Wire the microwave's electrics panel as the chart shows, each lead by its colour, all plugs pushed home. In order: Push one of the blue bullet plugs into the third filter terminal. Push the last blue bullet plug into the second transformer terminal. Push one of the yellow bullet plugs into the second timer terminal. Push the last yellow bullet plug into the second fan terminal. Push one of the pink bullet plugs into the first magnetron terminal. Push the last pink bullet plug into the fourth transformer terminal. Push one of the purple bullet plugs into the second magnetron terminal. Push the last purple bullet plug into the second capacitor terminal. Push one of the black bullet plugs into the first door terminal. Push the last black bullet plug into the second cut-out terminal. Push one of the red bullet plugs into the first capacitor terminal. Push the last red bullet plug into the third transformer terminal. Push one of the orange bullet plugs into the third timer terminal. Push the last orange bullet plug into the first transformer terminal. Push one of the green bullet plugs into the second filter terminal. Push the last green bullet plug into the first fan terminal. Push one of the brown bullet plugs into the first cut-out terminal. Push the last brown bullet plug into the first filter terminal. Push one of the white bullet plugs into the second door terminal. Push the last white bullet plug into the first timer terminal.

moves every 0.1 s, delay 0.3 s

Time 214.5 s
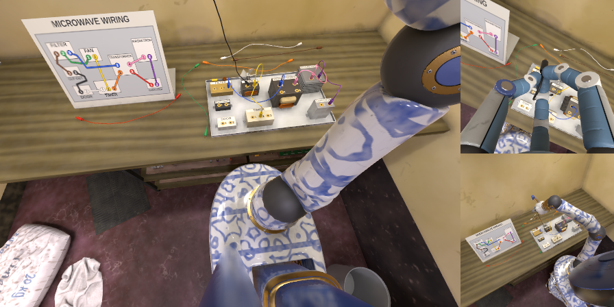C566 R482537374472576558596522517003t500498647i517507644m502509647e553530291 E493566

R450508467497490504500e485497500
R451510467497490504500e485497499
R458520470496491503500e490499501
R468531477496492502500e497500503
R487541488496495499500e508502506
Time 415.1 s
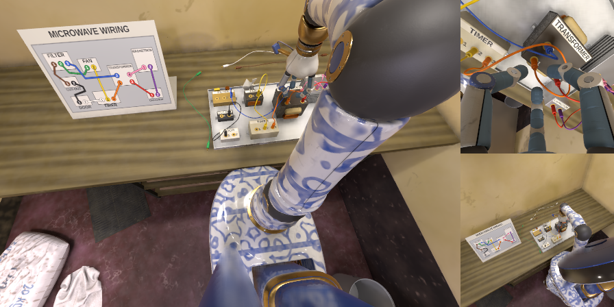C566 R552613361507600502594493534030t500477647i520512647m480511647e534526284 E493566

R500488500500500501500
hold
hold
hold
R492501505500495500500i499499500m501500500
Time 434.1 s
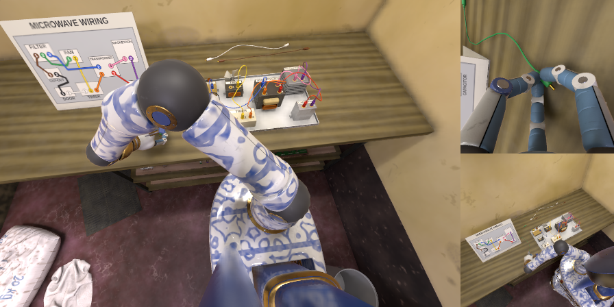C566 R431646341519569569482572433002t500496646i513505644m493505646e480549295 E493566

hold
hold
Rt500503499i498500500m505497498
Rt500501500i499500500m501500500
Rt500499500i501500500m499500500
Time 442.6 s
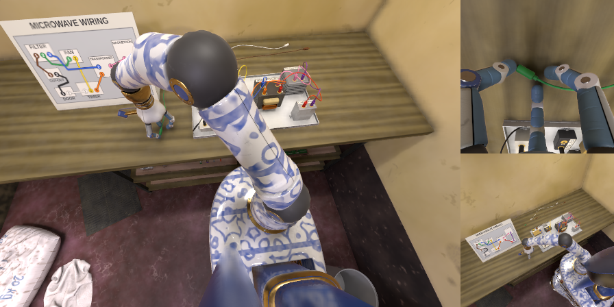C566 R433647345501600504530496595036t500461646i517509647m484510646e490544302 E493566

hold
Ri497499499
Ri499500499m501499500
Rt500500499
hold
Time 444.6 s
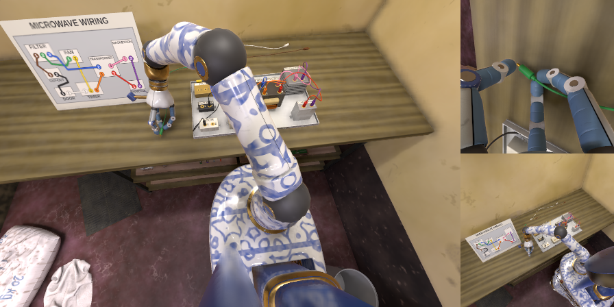C566 R434646346485585450525552581021t500460647i507504647m493504647e495556323 E493566

hold
hold
hold
hold
Rt500502500i497499500m503499500
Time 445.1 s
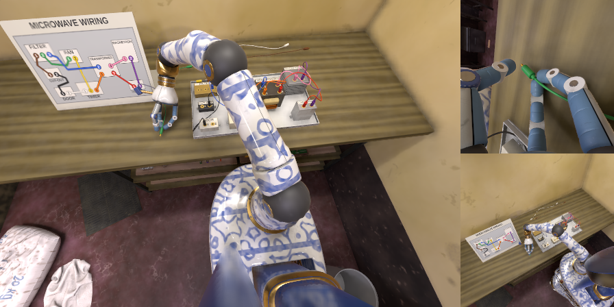C566 R434646346479571432521571568021t500460646i507504647m493504647e496568334 E493566

Rt500505500i495498500m505497500
Ri494497499
Rt500505500i494497499m506497499
Rt500505500
Rt500505500
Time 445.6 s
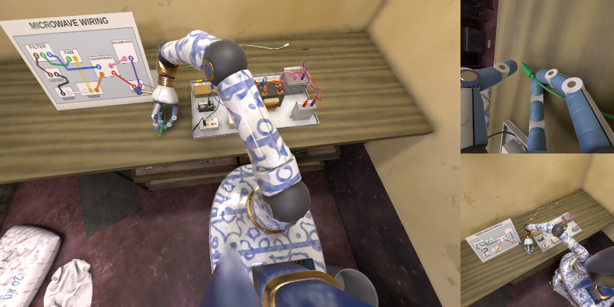C566 R434646346479571432521571568017t500463647i506503648m495503648e497568334 E493566

Rt500505500
Rt500505500
Rt500505500
Rt500505500
Rt500505500
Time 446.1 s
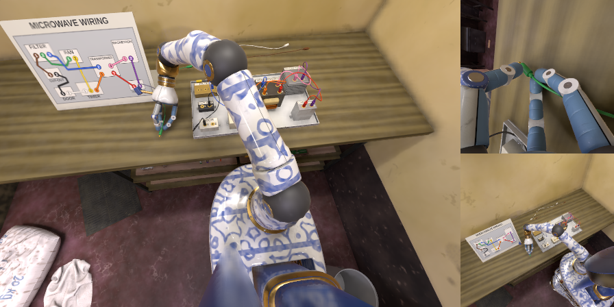C566 R434646346479571432521571568012t500471647i506501649m494501649e497568334 E493566

Rt500505500
Rt500505500
Rt500505500
Rt500505500
Rt500505500
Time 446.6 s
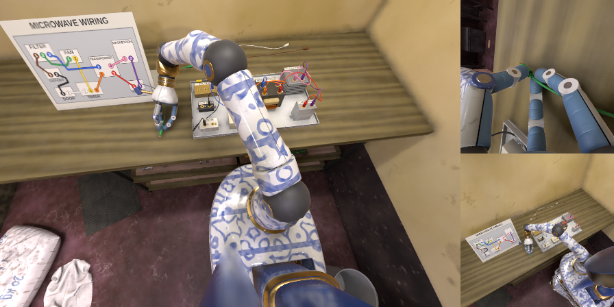C566 R434646346479571432521571568007t500479647i506501649m494501649e497568334 E493566

Rt500505500
Rt500503499i492497496m509497496
Rt500506497i488494493m512494493
Rt500509495i483492490m517491489
Rt500510495i482492489m518491489
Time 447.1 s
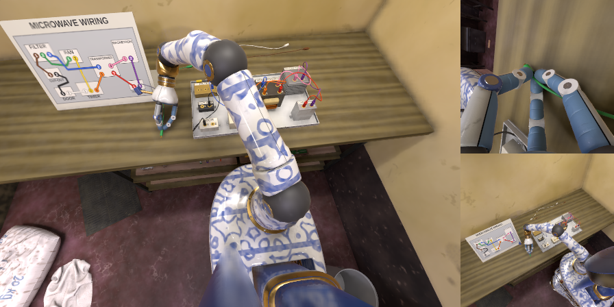C566 R434646346479571432521571568001t500485647i505502649m495502649e497568334 E493566

Rt500510495m518491488
Rt500506498i488495493m512495493
hold
hold
R500489500
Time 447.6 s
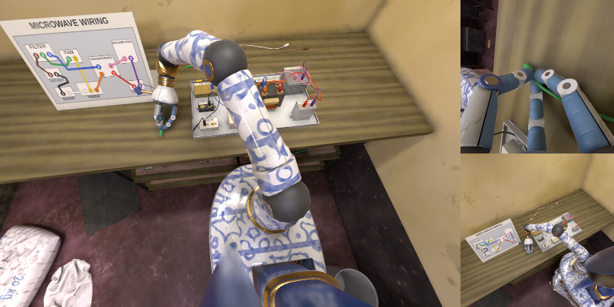C566 R434646346479571432521571568000t500486646i504500648m496501649e497568334 E493566

R500477500501500500500t500505497
R500461500505499502500
R500449499509497505500
R501441498516495510500
R501437498523493513500
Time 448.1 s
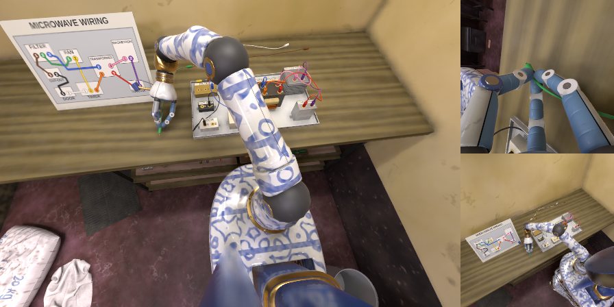C566 R434640346479571433520570568000t500485647i505501649m495501649e497566333 E493566

R502436498527492513500
R501436497528491512500
R501436497528490511500
R500437498528490510500
R500436498529490509500
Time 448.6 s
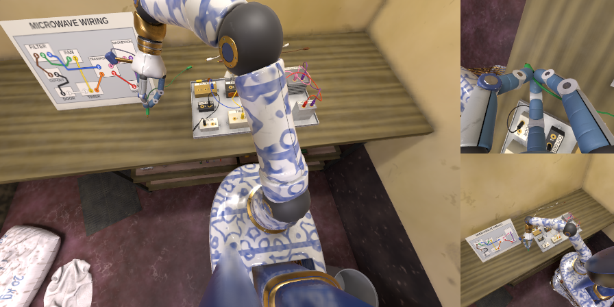C566 R434609347469586460500542591001t500485646i505500649m495501649e507544316 E493566

R501437498529490508500
R501438498530490507500
R500438498530490506500
R499438497530490504500
R496443499529491503500
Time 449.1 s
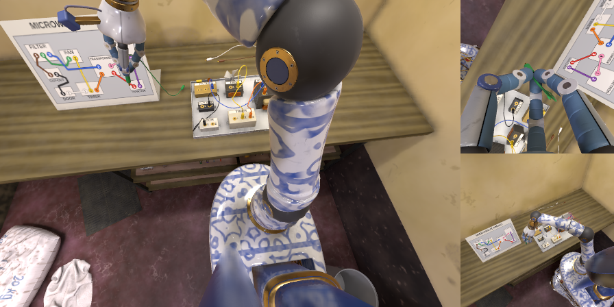C566 R434575347457590501479489597001t500485646i505500649m494501649e518530293 E493566

R483459505525490501500
R472481510518489498500
R479515514509492496500
R497541514501496496500
R511550512498499496500
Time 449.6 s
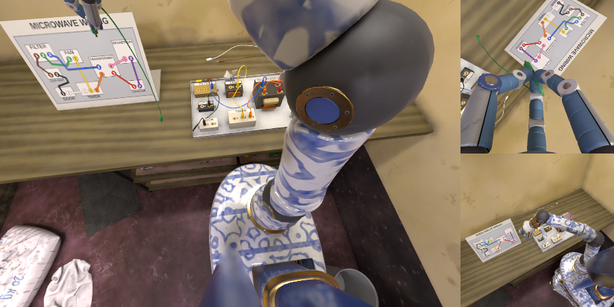C566 R429548348449579535464444574000t500485646i504501648m495501649e523526281 E493566

R516549513497500496500
R519545515497500496500
R522540518497500496500
R525536521497500496500
R528534523497501496500
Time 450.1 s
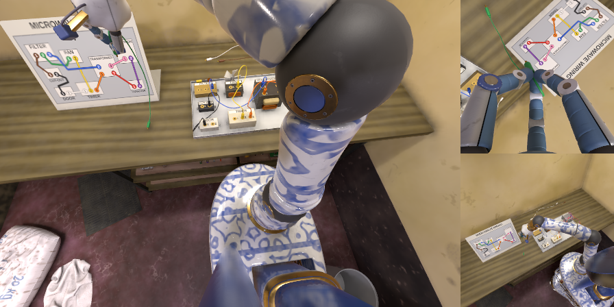C566 R430568355453582533455446571001t500485646i505500648m495501649e522527283 E493566

R530533524497501496500
R530533525498500496500
R530534526498500496500
R531534526497500496500
R532535527497500496500
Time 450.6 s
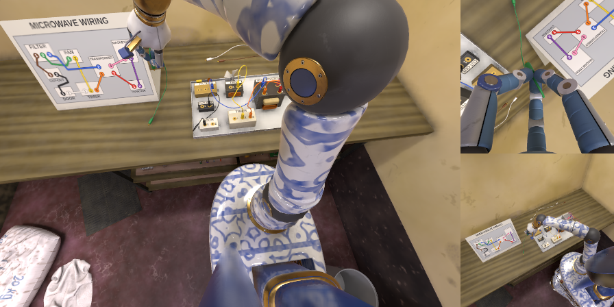C566 R444587366459587529452453574000t500485646i504501648m495501649e523527287 E493566

R533536528498500496500
R533537528498500496500
R533538528497501496500
R529540525497501495500
R524541521498500495500
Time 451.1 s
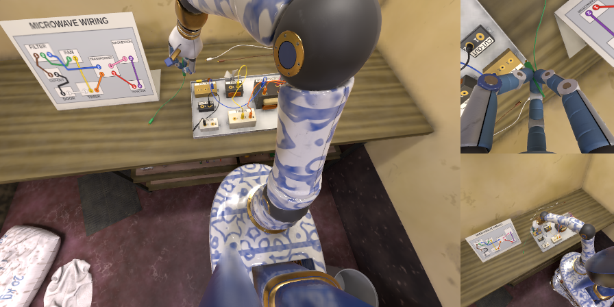C566 R461606381465590525449460576000t500485646i505500648m495501649e523530296 E493566

R513534511498500496500
R505525504
R500513500499500498500
R500504500500500499500
hold
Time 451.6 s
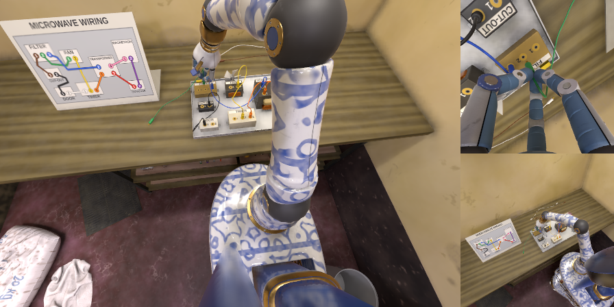C566 R473626391472594520447467578001t500485646i505500648m495501649e523536310 E493566

hold
hold
hold
hold
hold
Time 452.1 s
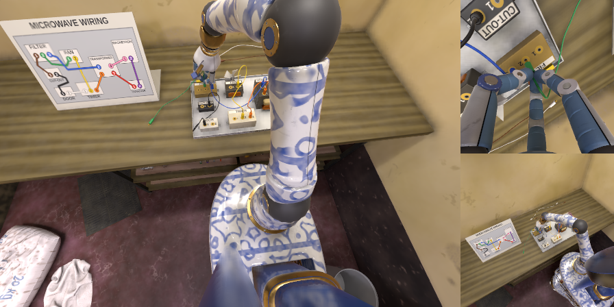C566 R473628391473594520446468578000t500485646i504500648m495501649e522537311 E493566

hold
hold
hold
hold
hold
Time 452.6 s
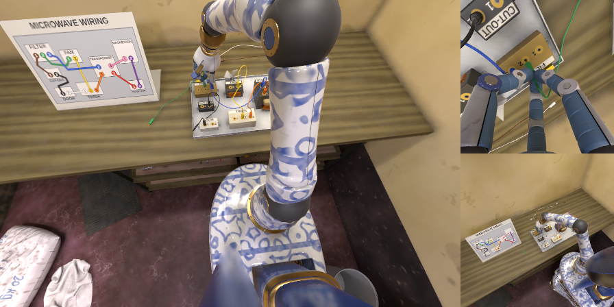C566 R473628391473594520446468578000t500485646i505500648m495501649e522537311 E493566

hold
hold
hold
hold
R499504499503501497500
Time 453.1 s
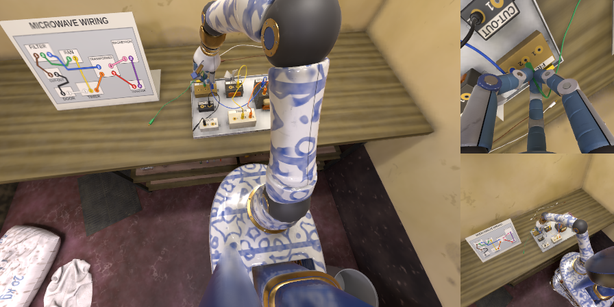C566 R473628391473594520446468578001t500485646i505500648m495501649e522537311 E493566

R498508498505501495500
R498507499504501497500
R500504502
R501503502
R500503502
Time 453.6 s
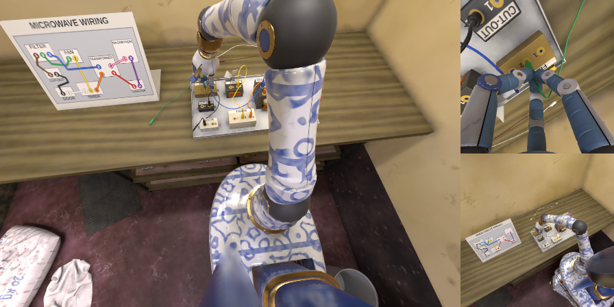C566 R473630391477594524446467577000t500485646i505500648m495501649e520536310 E493566

R500503501
R500503501
R500504501
R500505500t500506498i487495493
R500504500
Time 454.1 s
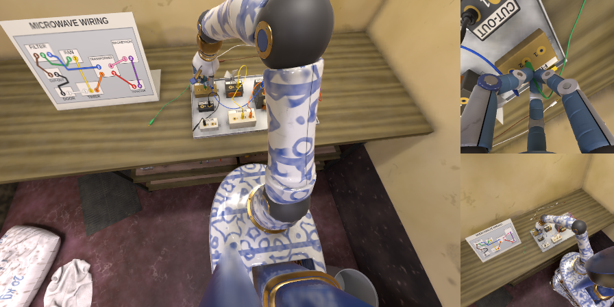C566 R473632392477594525446466577000t500485646i505500648m495501649e520537311 E493566

Rt500506497i487494492m514494492
R500503500t500507497i485493491m515493491
Rt500508496i484492490m516492490
Rt500508496i483492489m517491489
Rt500509496i482491489m519491488
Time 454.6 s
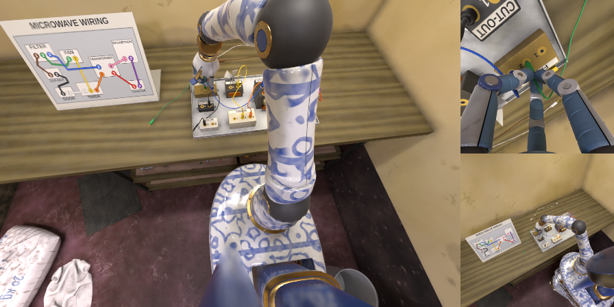C566 R473632392477594525446466577000t500486646i504501648m495502649e520537311 E493566

Rt500510495i481491487m520490487
Rt500511495i480490487m521490486
Rt500512494i479490485m521489485
Ri479489485m522489485
hold
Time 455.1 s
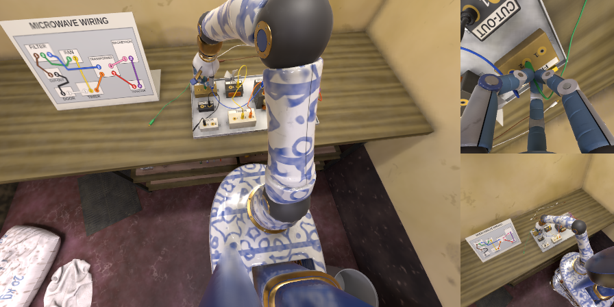C566 R473632392477594526446466577000t500487646i504501648m495501649e520537311 E493566

hold
hold
hold
hold
hold
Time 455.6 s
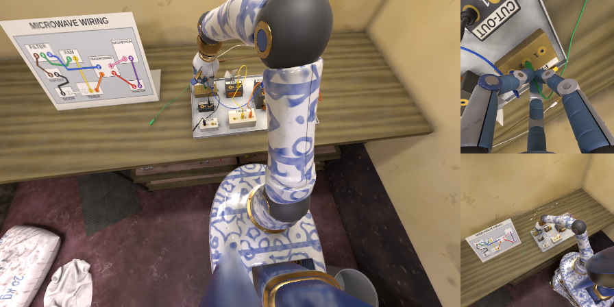C566 R473632392477594526446466577000t500487646i505500648m495501649e520537311 E493566

hold
R500503500499500499500
R501504499494500495500t500511495i481491487m520491487
R501505498489500491500t500508498i491497493m510496493
R500505500487500488500t500504500i501503497m500502497
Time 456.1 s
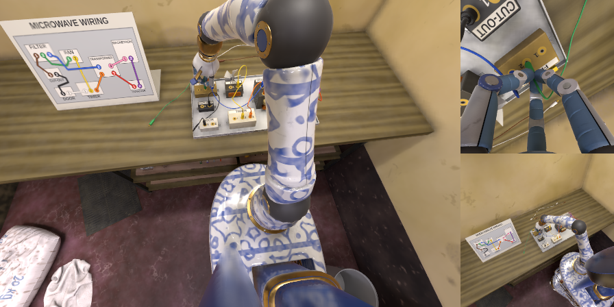C566 R473632392477594525446466577000t500487646i505500648m495501649e520537311 E493566

R499504501487500489500t500503501i505504499m495502498
R499503501492500493500
Rt500503500i505501500m496500499
Ri502500500
Rm498499499
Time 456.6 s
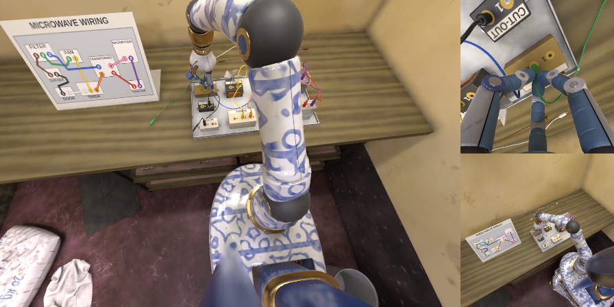C566 R473633391493599508443489581003t500489647i507505646m493506647e514543318 E493566

Ri499500500
Rm500499500
hold
Rt500499500m502499500
Rm502499500
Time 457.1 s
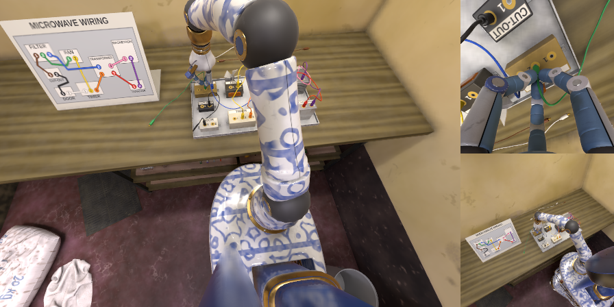C566 R473634391494600507442491581005t500491646i509505647m489506646e513544319 E493566

Rt500498500
Rm502499500
hold
Rt500499501m502499500
Rm502499500
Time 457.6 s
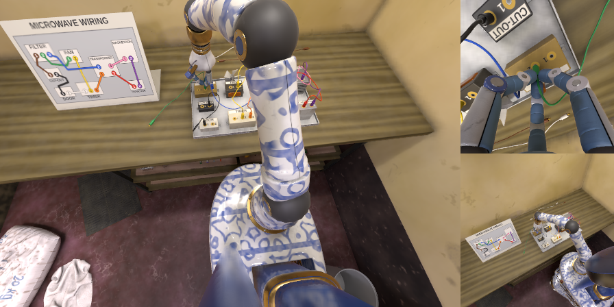C566 R473634391494600507442491581005t500490646i509505647m490505647e513544319 E493566

Ri497498500m501500500
R500499500t500499500i496498500
R500498500t500501500i499499500m502499499
Rt500505498i494497496m507496496
R501500500t500508496i491495494m511494494
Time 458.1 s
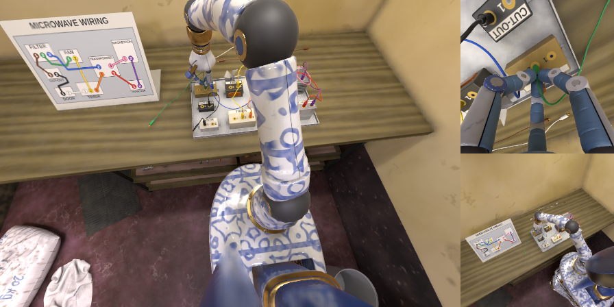C566 R473634391494600507442491581004t500490647i508505647m491505647e513544319 E493566

R501503499t500507497i492496495m509495495
R500505499t500507497i492496495m510495495
R500507500t500507497i491495495
R500509500t500508496i490494494m512493493
R500511500t500508496i489494493m513492492
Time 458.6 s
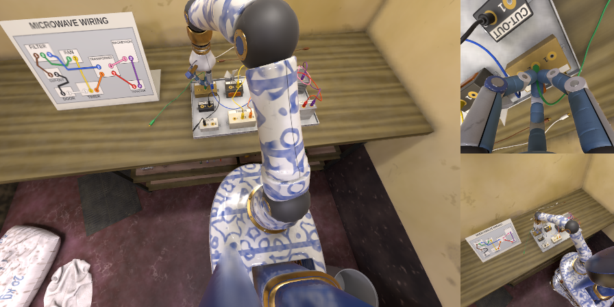C566 R474634391494600507442491581001t500492646i507504646m492505647e513544319 E493566

R500512500i488493493
R500513501t500508496
R500514501
R500514501
R500513501t500507497i489494494m512492494
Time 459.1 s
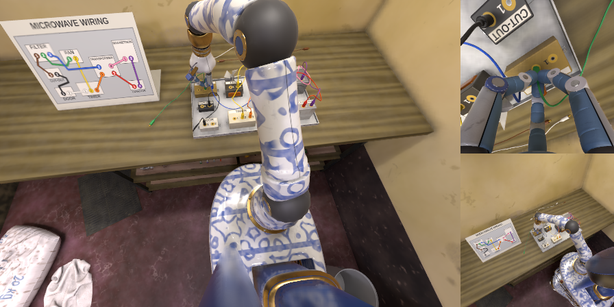C566 R473635391494600508442490581000t500493645i507504646m493505646e513544320 E493566

R500508501t500504499i493497497m507495497
R500504501
R500503501t500505498i492496496m508494496
Rt500506497i491495495m510493494
Rt500507496i490494494
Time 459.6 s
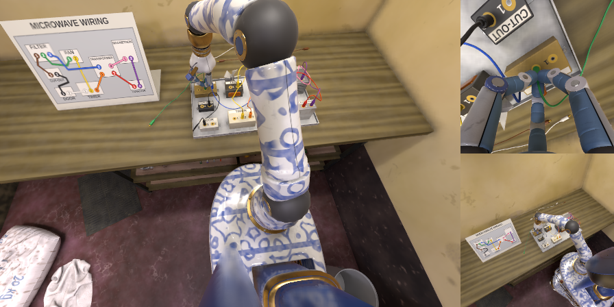C566 R473635391494600507442490581001t500492646i508504646m493505646e513544320 E493566

Rt500508496i489494493m512492493
Ri488494493m513492492
R500503501t500509496
hold
R500507501
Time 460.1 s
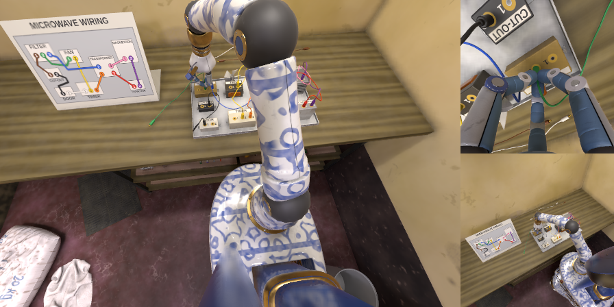C566 R473635391494600507442491581001t500492646i508504646m493505646e513544320 E493566

R500511502
R500514502
R500516502
R500516502t500506497i490495495m510493495
R500514502t500503499i493497497m507495497
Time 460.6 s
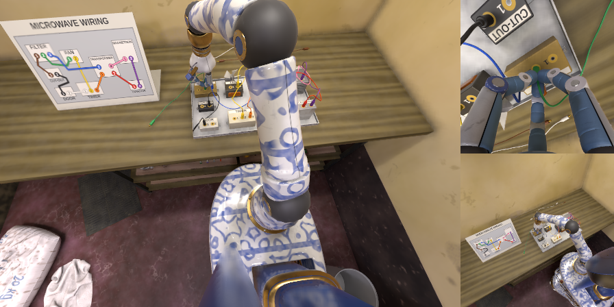C566 R473635391494600507442490581000t500493646i508504646m493505646e512544320 E493566

R500509502
R500504501
R500503501
Rt500505498i492496496m508494495
Rt500506497i491495495m509494494
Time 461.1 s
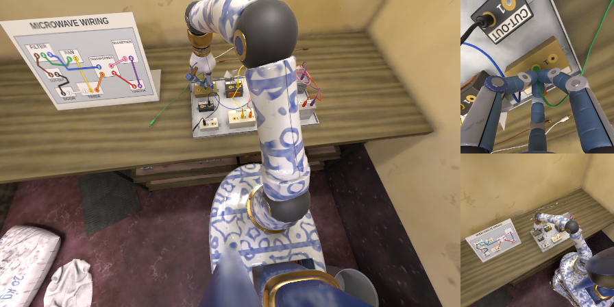C566 R473635391494600507442490581001t500492646i508504646m493505646e513544320 E493566

Rt500507497i490495495m510493494
Ri490495494
Rt500501498i496498496m504497496
Rt500491500i505504499m494503499
Rt500486501i511507501m488506500
Rt500485502i512508502m487507501
Rt500492501m491505501
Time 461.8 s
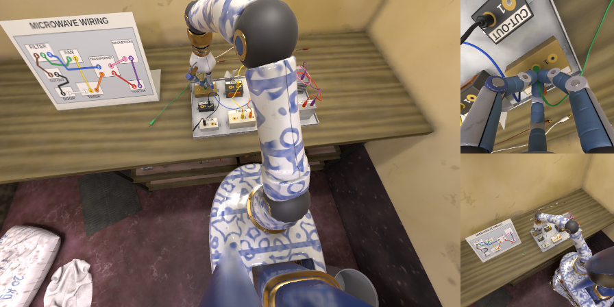C566 R473635391494600507442491581002t500492646i508504646m493505646e513544320 E493566

Ri503502500m497502500
Rm499500500
hold
Rt500501500
R500499500
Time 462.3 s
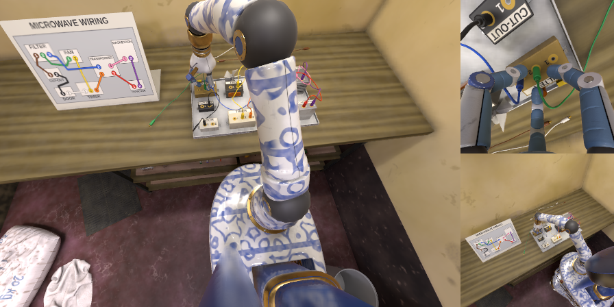C566 R474636391494600507442491581030t500477647i520511646m480511646e513544320 E493566

hold
R500497500
R500491500
R500484500
R500480500
R500479500499500499500
R500478500498500498500
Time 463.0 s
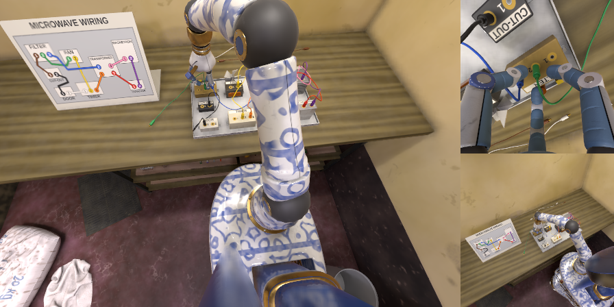C566 R474633391494600507442491581029t500478647i520511646m480511646e513544319 E493566

R500477501498500498500
R500477501498500499500
R500479500498500499500
R500487500499500499500
hold
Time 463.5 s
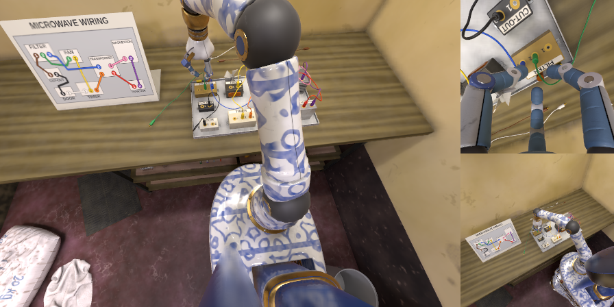C566 R474622391496600505442494582029t500478647i520511646m480511646e513543318 E493566

hold
R500502500
R500508500
R500514500499500499500
R501518501
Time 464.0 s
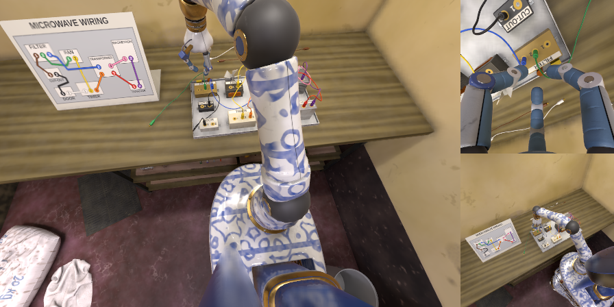C566 R473617391497600504442495582029t500478647i520511646m480511646e513543318 E493566

R500518501498500499500
R500516500498500499500
R500516500499500499500
R500515500500500499500
R500515500499500499500
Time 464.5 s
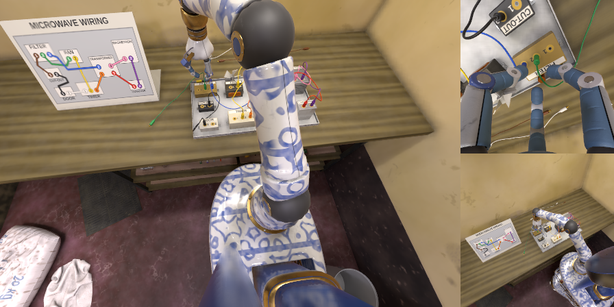C566 R474625391498600501442498582029t500478647i520511646m480511646e512545320 E493566

R500515500
R500513500
R500508500
R500503500
hold
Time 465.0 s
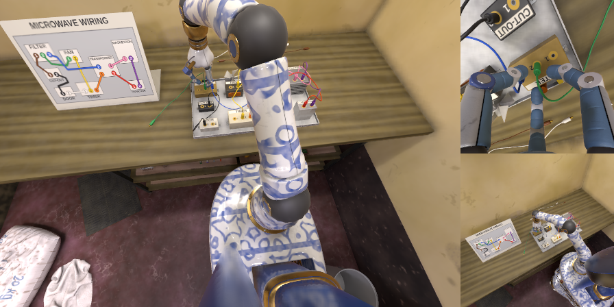C566 R474633391500600500442500582029t500478647i520511646m480511646e510548323 E493566

hold
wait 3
Rt500504500i497498500m503499500
Rt500505500i496498500m503498500
Rt500505500i496498500m503498500
Rt500505500i496498500m503498500
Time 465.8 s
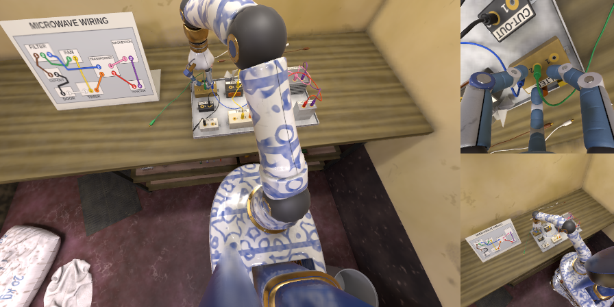C566 R474635391500600500442500582029t500478647i520511646m480511646e510548323 E493566

Rt500505500i496498500m504498500
Rt500505500i496498500
Rt500505500i496497500m504498500
Rt500505500i496497500m504498500
Rt500505500i496497500m504498500
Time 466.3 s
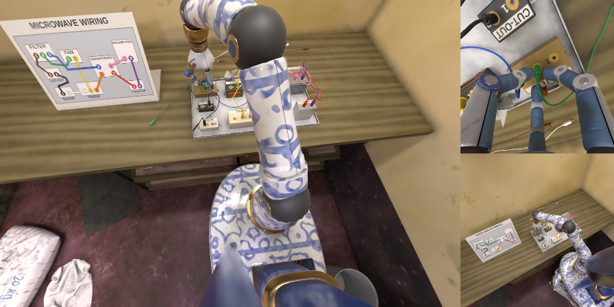C566 R474635391500600500442500582017t500485647i514509646m484509646e510548323 E493566

Rt500500499i496498500m504498500
Ri499500500m504498500
Rm504498500
Ri500500499m504498500
Rm504497500
